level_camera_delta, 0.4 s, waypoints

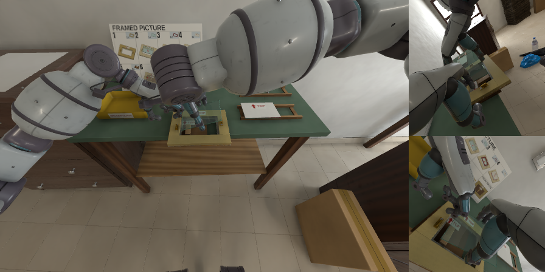R -13 335 385, 28 95 10, -3 -9 100, 96, tips 22 -1 154, 29 116 155, 5 116 154. L -145 373 398, 13 99 1, -99 13 -4, 28, tips 24 -25 133, 24 -92 135, 9 -55 93. Base. Camera 414, 0 77 64, 100 0 0

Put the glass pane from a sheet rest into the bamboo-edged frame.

R493515499499501500485t500522501i500484501m500492500 L500500500500500500501t500500500i500500500m500500500 B500500500
